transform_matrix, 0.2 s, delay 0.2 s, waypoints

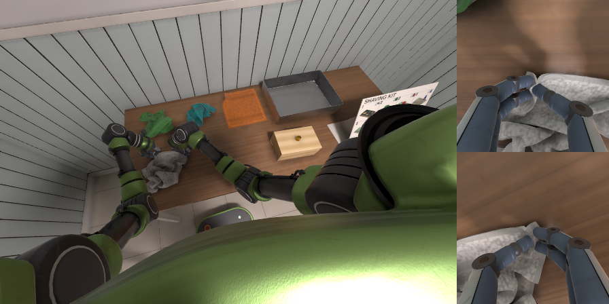R 532 96 24, 2 0 -100, -36 -93 -1, 0, tips 0 -9 142, 12 8 145, -12 8 144. L 567 252 28, 2 0 -100, -16 -99 0, 0, tips 0 7 142, 12 -7 144, -12 -7 144. Base. Camera 94 -17 835, 41 -13 -90, -31 -95 0
right matrix: 0.932 -0.361 0.016 0.532 -0.361 -0.933 -0.001 0.096 0.016 -0.005 -1.000 0.024; gripper: 0.000; thumb: 0.000 -0.009 0.142; index: 0.012 0.008 0.145; middle: -0.012 0.008 0.144
left matrix: 0.987 -0.160 0.017 0.567 -0.160 -0.987 0.001 0.252 0.016 -0.004 -1.000 0.028; gripper: 0.000; thumb: 0.000 0.007 0.142; index: 0.012 -0.007 0.144; middle: -0.012 -0.007 0.144
base: 0.000 0.000 0.000

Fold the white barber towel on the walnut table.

right matrix: 0.943 -0.300 0.146 0.525 -0.303 -0.953 -0.002 0.092 0.139 -0.043 -0.989 0.085; thumb: 0.000 0.005 0.135; index: 0.012 -0.003 0.140; middle: -0.012 -0.003 0.139
left matrix: 0.984 -0.095 0.153 0.551 -0.096 -0.995 -0.001 0.248 0.152 -0.014 -0.988 0.087; thumb: 0.000 -0.005 0.136; index: 0.012 0.004 0.139; middle: -0.012 0.003 0.139
